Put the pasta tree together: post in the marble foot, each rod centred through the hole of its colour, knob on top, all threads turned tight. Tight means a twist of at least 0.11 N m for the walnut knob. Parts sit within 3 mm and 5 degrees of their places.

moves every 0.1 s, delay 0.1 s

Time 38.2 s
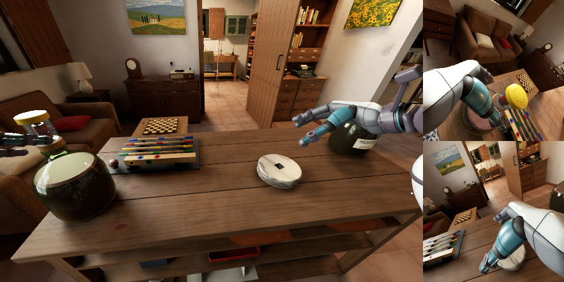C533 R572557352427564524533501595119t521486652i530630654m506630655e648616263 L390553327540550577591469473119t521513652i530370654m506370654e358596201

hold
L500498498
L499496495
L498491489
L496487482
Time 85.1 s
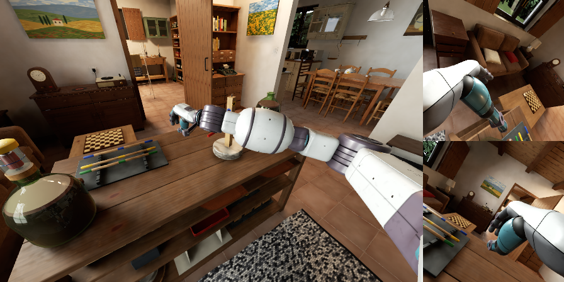C533 R461583410461579547451439562022t521537653i534579655m510580655e609572339 L330542277498550586593469521119t521514652i530370654m506370654e361603173

R448523489500504499500e447527510
R449523490500504499500e446525508
R448524490501505500500e446523506
R448522490501505500500e445521503
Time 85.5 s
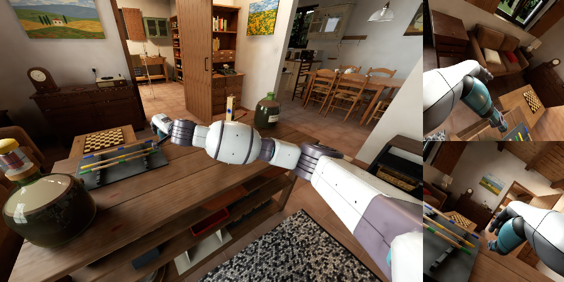C533 R439592406465579550455439565022t521537653i534579655m510580655e587583343 L330542277498550586593469521119t521514652i530370654m506370654e361603173

R448522489501504500500e445521499
R449522489500504500500e445519497
R451522490500504500500e446516495
R455520491501504500500e451513494
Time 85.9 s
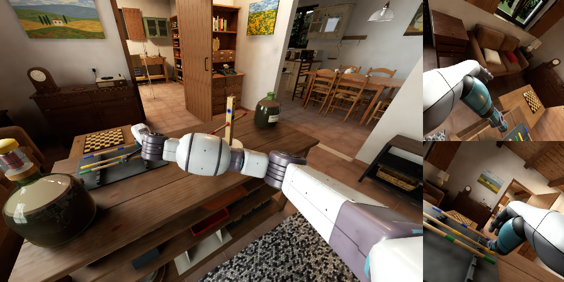C533 R417601401468579552459439568022t521537653i534579655m510580655e564592344 L330542277498550586593469521119t521514652i530370654m506370654e361603174

R467514494501503500500
R479509496500502500500
R491503498
R498502499
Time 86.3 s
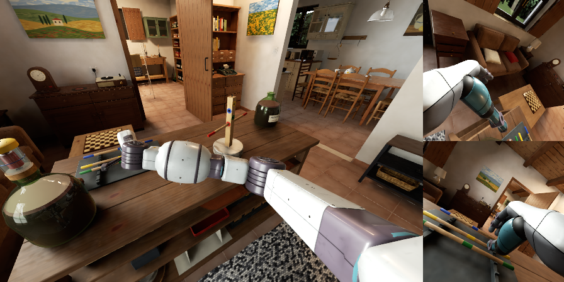C533 R405607399470579553462439569022t521537653i534579655m510580655e547596341 L330542277498550586593469520119t521514652i530370654m506370654e361603174

hold
hold
R500505500
R499511501
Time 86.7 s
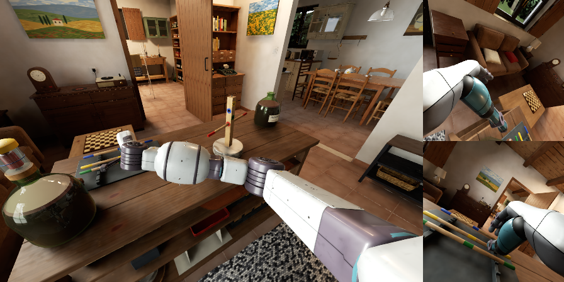C533 R405607399470579554462439569022t521537653i534579655m510580655e547596341 L330542277498550587593469520119t521514652i530370654m506370654e361603174

R499519501e499506496
R500524501501501499500e499508495
R500525501e499510495
R499521500e500509495
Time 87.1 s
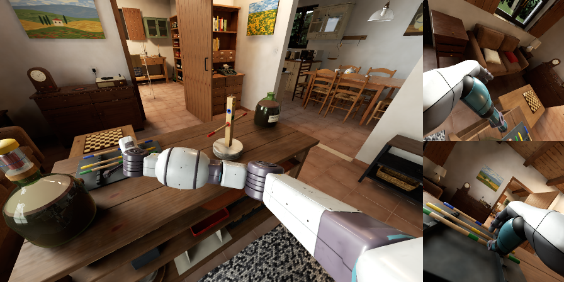C533 R404616400471579554462438569022t521537653i534579655m510580655e546599340 L330542277498550587593469520119t521514652i530370654m506370654e361604174

R500514501
R500509500
hold
R500502500
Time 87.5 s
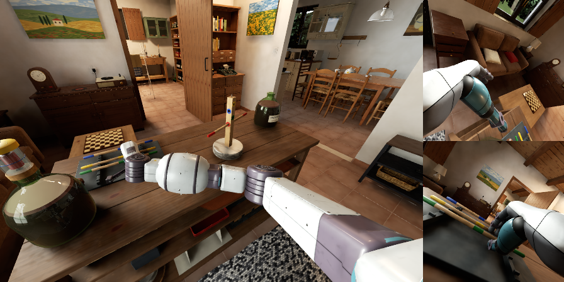C533 R404621400471579555462438569020t521539653i534579655m510580655e546602338 L330542277498550587593469520119t521514652i530370654m506370654e361604174

Rt501498501
Rt501497501
hold
Rt501496501
R500502501499500501500t501499501i500498500m499497500
Rt500503501i500494500m499494500
Rt500504500m500494499
Rt500505500i500494500m500494500
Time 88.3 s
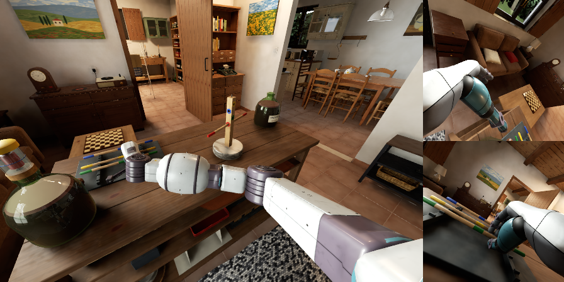C533 R404621400470579554462439569014t521541653i534576655m509576655e546602338 L330542277498550587593469520119t521514652i530370654m506370654e361604174

Rt500505500i500494500m500494500
Rt500499500i500496500m500495500
Rt501505498i499497498m500498498
Rt501511496i499495497m499496497
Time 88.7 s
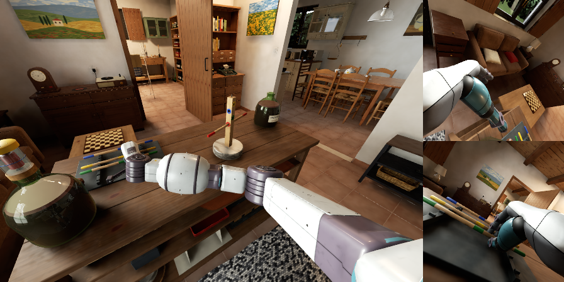C533 R404621400470579554462438569009t521542654i534571656m509572656e546602338 L330542277498550587593469520119t521514652i530370654m506370654e361604174

Rt502517494i498493497m499495496
Rm499494497
R500500500t502514496
Rm500493497
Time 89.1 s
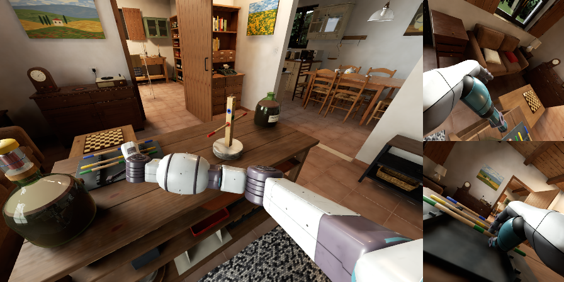C533 R404622400470579554462438569007t521545653i533572655m509572654e546602338 L330542277498550587593469520119t521514652i530370654m506370654e361604174

hold
R500499500
R500496500
R500490500
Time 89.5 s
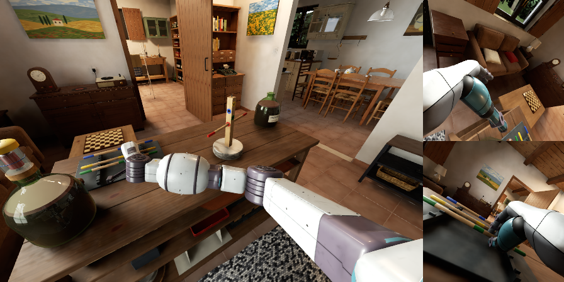C533 R404622400470579554462438569007t521544653i533572655m509572654e546602338 L330542277498550587593469520119t521514652i530370654m506370654e361604174

R502482500
R507476499499502500500e505490506
R520476496499505500500e513491506
R532478492499507500500e520496504
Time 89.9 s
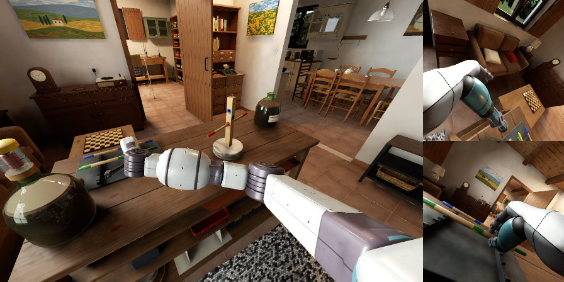C533 R407613400471579554464439570007t521544653i533572655m509572654e547600339 L330542277498550587593469520119t521514652i530370654m506370654e361604174

R543481490498510500500e526500502
R549482489497511500500e528500501
R551483489498512500500e528499500
R551484489498513500500e527499500
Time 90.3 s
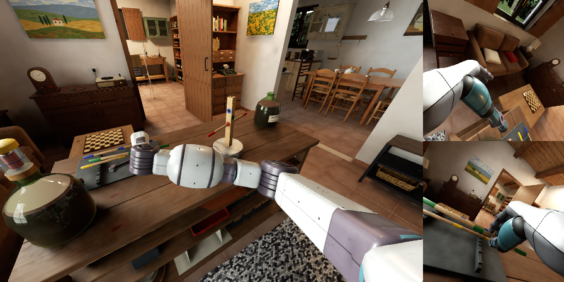C533 R425605395478580555474441576007t521544653i533572655m509572654e557599340 L330542277498550587593469520119t521514652i530370654m506370654e361604174

R551484488498513499500e525498500
R551483488497512499500e524497500
R551483489497512499500e524496499
R552484489497513499500e523496499
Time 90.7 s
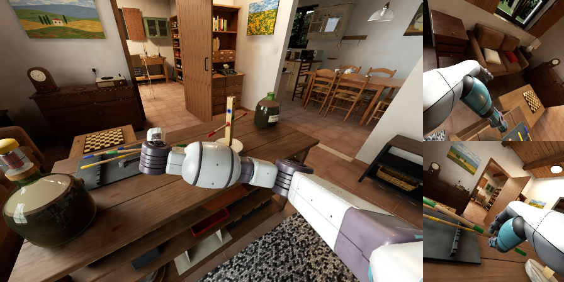C533 R447598390487582556488443581007t521544653i533572655m509572654e569598340 L330542277498550587593469520119t521514652i530370654m506370654e361604174

R552483489498513499500e522495499
R551483489498513499500e522495499
R551483489497513499500e522494499
R549484489497512499500e521493499
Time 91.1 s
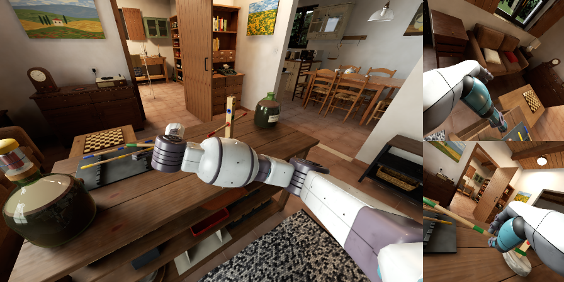C533 R469591385496584555503445584007t521544653i533572655m509572654e580596339 L330542277498550587593469520119t521514652i530370654m506370654e361604174

R537488492498509499500e515494499
R525492495499507499500e509495500
R517495497499505499500e504502498
R515494497499504499500e494528487
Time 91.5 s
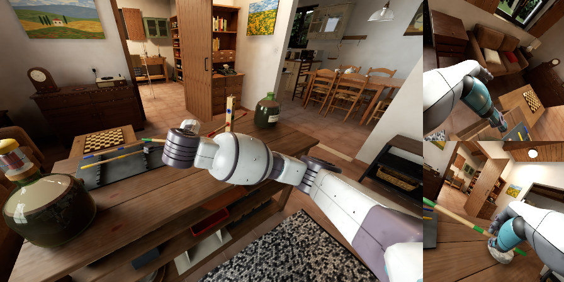C533 R484586381503585553513447584007t521544653i533572655m509572654e587594339 L330542277498550587593469520119t521514652i530370654m506370654e361604174

R515493497499504500500e478558472
R519494497500505500500e465576458
R532492496500508499500e458578448
R545490494500511499500e455568446
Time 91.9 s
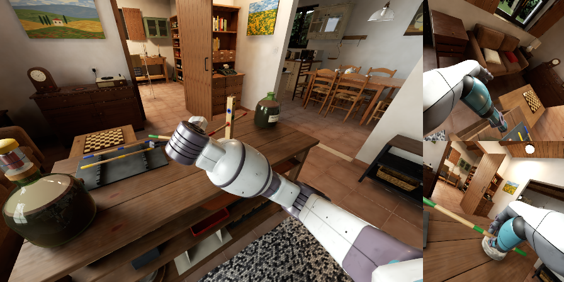C533 R492584380505586551518449584007t521544653i533572655m509572654e580614328 L330542277498550587593469520119t521514652i530370654m506370654e361604173

R553489493499513499500e459552453
R555490494499513499500e466536463
R556491495499513498500e475524472
R556492496499513498500e481517479
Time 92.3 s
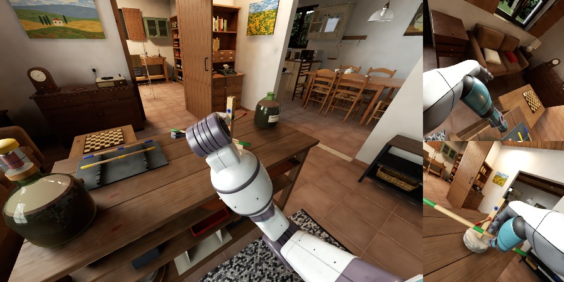C533 R514579377512588547532452582007t521544653i533572655m509572654e563637309 L330542277498550587593469520119t521514652i530370654m506370654e361604174

R555493497499513499500e479513481
R555494498499512499500e481510484
R556495499498512498500e483508487
R556495499498512498500e495503495
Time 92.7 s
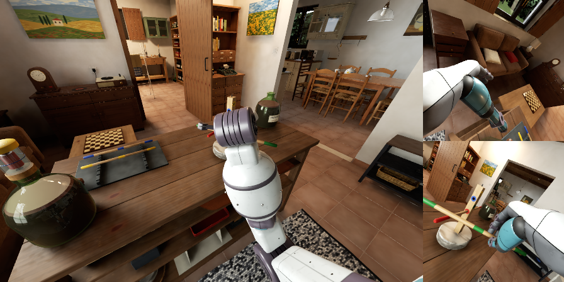C533 R537577375519589542545454577007t521544653i533572655m509572654e555643300 L330542277498550587593469520119t521514652i530370654m506370654e361604174

R554496499499512499500e511499502
R551496499499511499500t501514495e511499504
R540496500499509499500e495500500
R525497500499506499500e492500499
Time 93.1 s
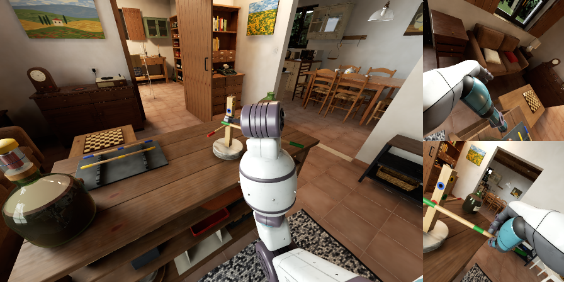C533 R559575374525590536556456570007t521545653i533572655m509572654e555643300 L330542277498550587593469520119t521514652i530370654m506370654e361604173

R512498500e498500500
hold
hold
hold
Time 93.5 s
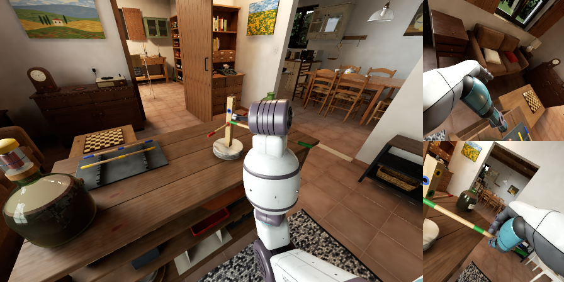C533 R564575374527590534558456569007t521545653i533572655m509572654e553643300 L330542277498550587593469520119t521514652i530370654m506370654e361604174

R502501504
R505502508
R510503515501501501500
R514504521
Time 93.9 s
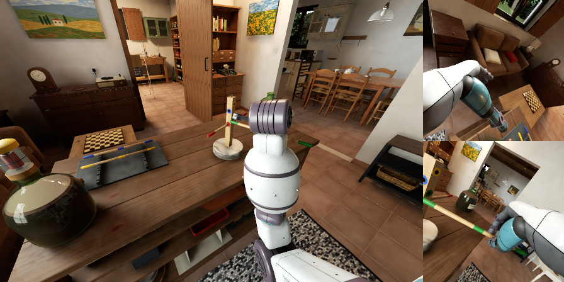C533 R566575377527590534558456569007t521545653i533572655m509572654e554643300 L330542277498550587593469520119t521514652i530370654m506370654e361604174

R515505523
R512504521501500500500
R506502514
R500500507
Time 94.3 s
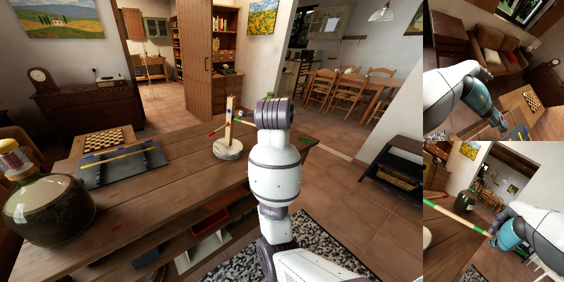C533 R571577386527590535559456568007t521545653i533572655m509572654e555643301 L330542277498550587593469520119t521514652i530370654m506370654e361604173

hold
R499500500501500500500
hold
hold
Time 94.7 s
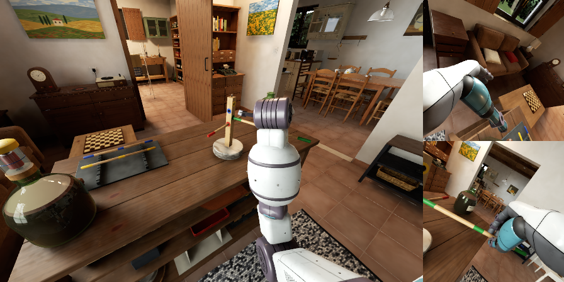C533 R571577387527590535559456567007t521545653i533572655m509572654e555643301 L330542277498550587593469520119t521514652i530370654m506370654e361604174

hold
R500500500500499500500
R499499501
R499499501
R498499502500500501500
